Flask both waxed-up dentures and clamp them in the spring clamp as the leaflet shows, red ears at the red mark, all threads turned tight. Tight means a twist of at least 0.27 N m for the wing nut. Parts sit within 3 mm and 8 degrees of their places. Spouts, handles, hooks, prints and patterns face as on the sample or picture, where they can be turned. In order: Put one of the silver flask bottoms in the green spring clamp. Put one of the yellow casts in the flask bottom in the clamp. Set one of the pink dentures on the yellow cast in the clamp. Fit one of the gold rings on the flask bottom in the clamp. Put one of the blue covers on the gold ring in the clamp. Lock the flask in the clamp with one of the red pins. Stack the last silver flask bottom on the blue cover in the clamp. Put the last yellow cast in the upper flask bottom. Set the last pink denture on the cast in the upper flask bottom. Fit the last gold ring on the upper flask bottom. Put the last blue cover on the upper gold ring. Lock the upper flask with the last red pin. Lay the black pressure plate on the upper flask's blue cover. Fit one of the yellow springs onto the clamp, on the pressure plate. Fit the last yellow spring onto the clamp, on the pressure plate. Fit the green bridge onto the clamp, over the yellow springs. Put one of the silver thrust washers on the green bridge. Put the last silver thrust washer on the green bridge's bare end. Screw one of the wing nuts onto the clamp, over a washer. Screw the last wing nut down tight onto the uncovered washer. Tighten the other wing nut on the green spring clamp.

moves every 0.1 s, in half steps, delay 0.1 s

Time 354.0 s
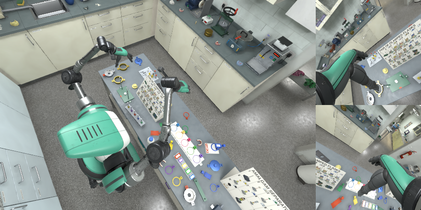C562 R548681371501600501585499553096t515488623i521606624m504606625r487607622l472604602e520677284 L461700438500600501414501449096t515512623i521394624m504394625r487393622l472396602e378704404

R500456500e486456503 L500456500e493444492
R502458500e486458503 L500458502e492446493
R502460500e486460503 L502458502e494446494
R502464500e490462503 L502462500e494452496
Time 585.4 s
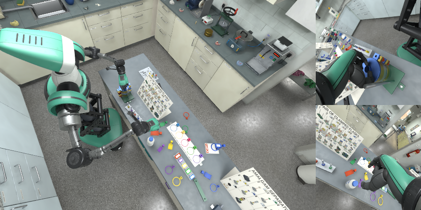C562 R512725329499600500579501561036t515512624i515581625m507544574r490540566l478539559e424703277 L453772433510599505485497599011t518472608i518438609m506455563r489457556l478458551e383746503

Lt500503500i500498500
Lt500503500i500497500
Lt499503499i499494499m500501503r500501502l500501501
Lt499500499m500501506r501503503l501502505
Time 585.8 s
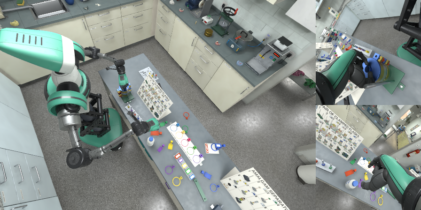C562 R512725329499600500579501561036t515512624i515581625m507544574r490540566l478539559e424703277 L453772433510599505485497599015t518476608i518435609m506455563r489457556l478458551e383746503

Li499497499m500500507r500502506l500501503
Lm500500506r500501504l501501505
L500500500t500499499m500500505l501501504
Li500501500m500500504r500500502
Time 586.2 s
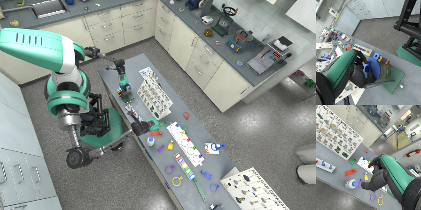C562 R512725329499600500579501561036t515512624i515581625m507544574r490540566l478539559e424703277 L453772433510599505485497599017t517475607i517431608m506456571r490460561l478460556e383746503

L500496500r500500502l501501502
L500478500r500500502
L504460506500498500500r500500502l500500501
L525466542500482500500r500500502
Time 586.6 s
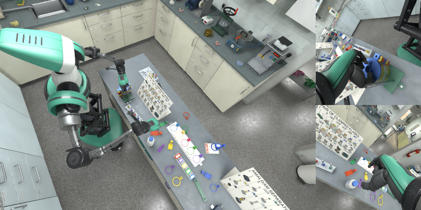C562 R512725329499600500579501561036t515512624i515581625m507544574r490540566l478539559e424703277 L453770433510599505485497599016t517475606i517432608m506456574r490460564l479461559e384746503

L549484583498466502500r500500502
L563496610496456504500
L565498614496454502500
L558500602498458502500
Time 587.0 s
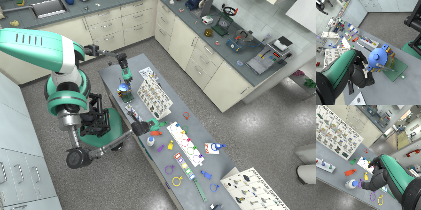C562 R512725329499600500579501561036t515512624i515581625m507544574r490540566l478539559e424703277 L461766447508600505466498594016t517475606i517432608m506456574r490460566l478461559e383742506

L547500581498466502500
L532498556500476500500
L522498535500484500500
L511500517
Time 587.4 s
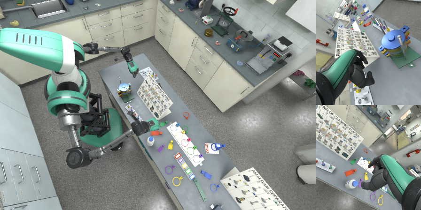C562 R512725329499600500579501561036t515512624i515581625m507544574r490540566l478539559e424703277 L471766465505600505443499582016t517475606i517432608m506456574r490460566l478461559e381740509

hold
L500500500502500498500
hold
hold
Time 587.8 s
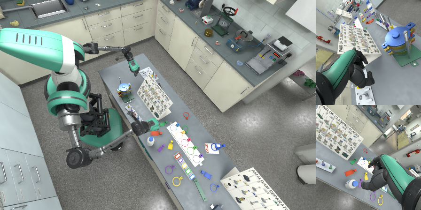C562 R512725329499600500579501561036t515512624i515581625m507544574r490540566l478539559e424703277 L472766467505600505441499580016t517475606i517432608m506456574r490460566l478461559e381740509

hold
Lt500502504i500496506m500500504
Lt501512514i500484515m499495523
Lt501525517i502472516m498472544
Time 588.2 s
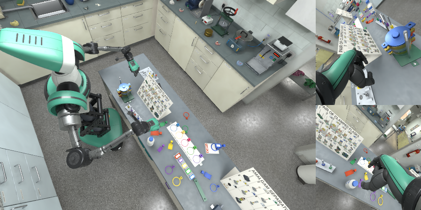C562 R512725329499600500579501561036t515512624i515581625m507544574r490540566l478539559e424703277 L472766467505600505441499580018t517476609i517429612m506457577r490460566l478461559e381740509

Lt499530512i506472510m497446544
Lt500526503i506480501m500447526
Lt498514499i505492499m503467506
Lt498506499i502496499m503485499
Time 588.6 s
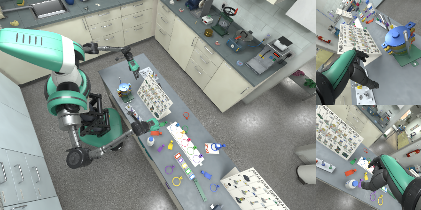C562 R512725329499600500579501561036t515512624i515581625m507544574r490540566l478539559e424703277 L472766467505600505441499580094t517509624i522396625m504403626r490460566l478461559e381740509

hold
hold
L516502507498492502500t500497501i500506501m500504500
L535506514498484502500t500492501i500512501m500510500
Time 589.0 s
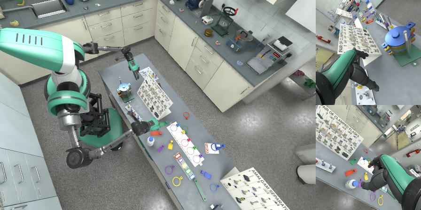C562 R512725329499600500579501561036t515512624i515581625m507544574r490540566l478539559e424703277 L473766467505600505439499579096t515512623i524395625m507395625r490460566l478461559e382740508

L561510524498474502500t500489501i500513500m500513500
L584512531498466500500t500489500i500512500m500513500
L602514539498458500500t500488500i500513500m500513500
L612518541498452500500t500487500i500514500m500512500
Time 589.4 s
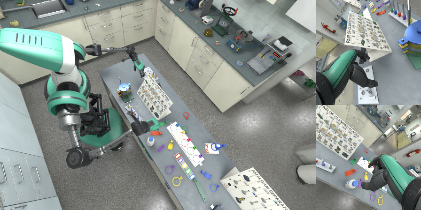C562 R512725329499600500579501561036t515512624i515581625m507544574r490540566l478539559e424703277 L489769473502600504423499564071t515498624i524413625m506412625r490460566l478461559e392741504

L615520544496450500500t500486500i500513500m500512500
L615520544496452500500t500488500i500512500m500512500
L609522543498454498500t500490500i500512500m500512500
L600524538498458498500t500490500i500505500m500511500
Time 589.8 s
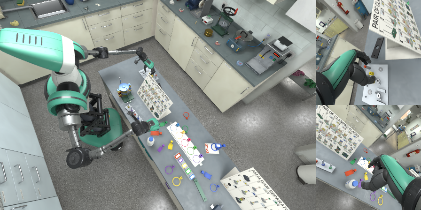C562 R512725329499600500579501561036t515512624i515581625m507544574r490540566l478539559e424703277 L510773481500600501408499538042t515484624i524428625m506425625r490460566l478461559e404739497

L580526531498466496500t500490500i500505500m500505500
L559526524500474496500t500501500i500501500m499500500
L533528514502484498500t500497499i500505499m500503499r500500499
L514524507t500499500i500501500m500502500r500499500
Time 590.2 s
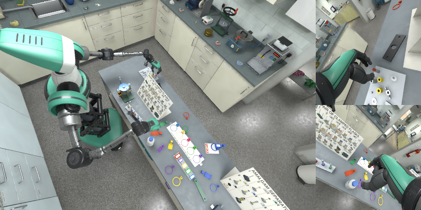C562 R512725329499600500579501561036t515512624i515581625m507544574r490540566l478539559e424703277 L525779487500600500401500516029t515477624i524434625m506432625r490460566l478461559e418733487

L504514502t500496500m500501500r500499500
L500504500t501490498i499503499m500503499r500500498l501500498
Lt500499500i500499500m500500501r500501500l501500500
Lt500498500i500501500m500501500
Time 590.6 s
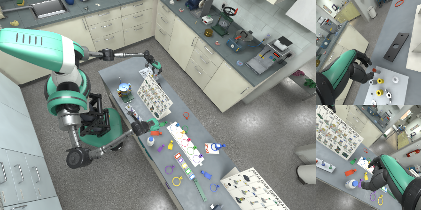C562 R512725329499600500579501561036t515512624i515581625m507544574r490540566l478539559e424703277 L526781487500600500401500515020t516470623i523436625m506435625r490460565l479461559e418734486

L500502500t499503501i501498501m500498501l500500501
L500516498498498500500m500499500
L500530496
L500532498
L500526500
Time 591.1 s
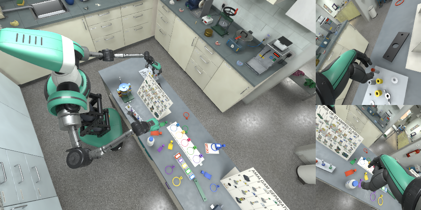C562 R512725329499600500579501561036t515512624i515581625m507544574r490540566l478539559e424703277 L526784487500600499401500515023t515472624i524435625m506434625r490460566l479461559e418734485

L500516500
hold
hold
Lt500498500i500503500m500503500
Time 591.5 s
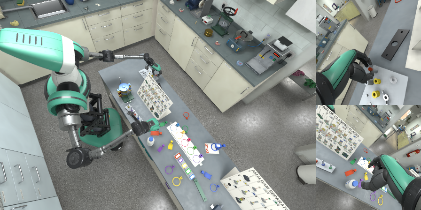C562 R512725329499600500579501561036t515512624i515581625m507544574r490540566l478539559e424703277 L526788487500600499401501515023t515472624i524435625m506434625r490460566l479461559e419735484

Lt500495500i500505500m500505500
Li500505500
Lt500496500i500505500m500505500
Lt500496500i500505500m500505500
Li500506500m500505500
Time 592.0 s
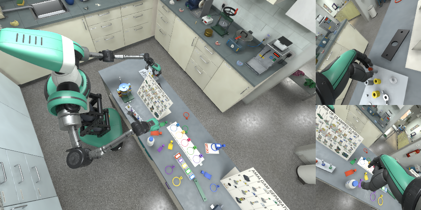C562 R512725329499600500579501561036t515512624i515581625m507544574r490540566l478539559e424703277 L526788487500600499401501515011t515467624i524441626m506440625r490460566l479461559e419735484

Lt500496500i500506500m500505500
Lt500501500i499506500m500500499
Lt500496499i499502499m500502499
Lt501489496i498503497m500505497r500499498l500500498
